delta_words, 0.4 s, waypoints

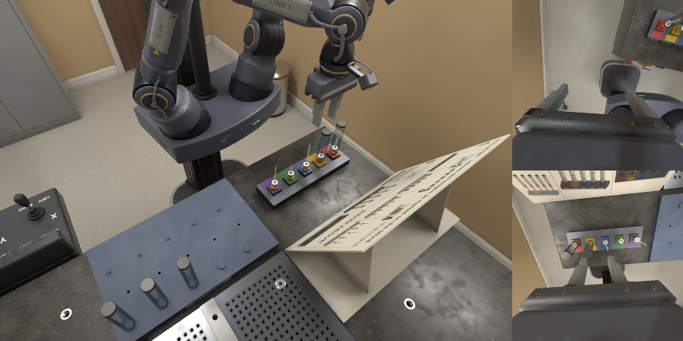R 159 452 544, 0 100 0, -82 0 -58, 39. L 265 426 849, 0 100 0, -74 0 -67, 110. Base. Camera 664, 0 77 64, 100 0 0

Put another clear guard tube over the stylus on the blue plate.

R left 112 down 1 near 122 tipaway 0 L near 1 tipaway 0 B500500500
